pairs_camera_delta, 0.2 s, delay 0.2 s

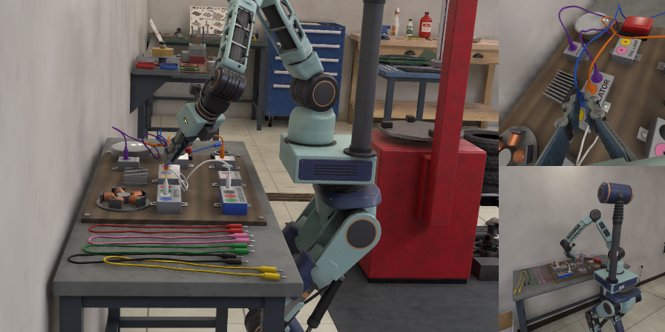R -197 -28 1854, -52 57 63, 70 -14 70, 10. Base. Camera 548, 5 -97 -25

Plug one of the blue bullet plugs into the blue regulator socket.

position x=+1 y=-1 z=+0 rotation rx=+0.2 ry=+0.0 rz=+0.1 grip=-10 | base forward=+0 left=+0 turn_left=+0.0
